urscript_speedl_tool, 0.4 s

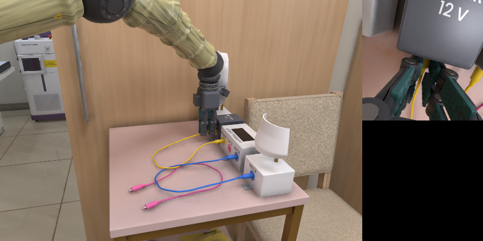R 92 406 875, 0 100 0, 23 0 -97, 11. Base. Camera 1253, 0 39 92, 100 -1 0

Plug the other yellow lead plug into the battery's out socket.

speedl(in_tool([0.006, 0.000, -0.002, 0.02, -0.02, 0.00]), a=5)
rq_move(178)
set_base([0.000, 0.000, 0.000])
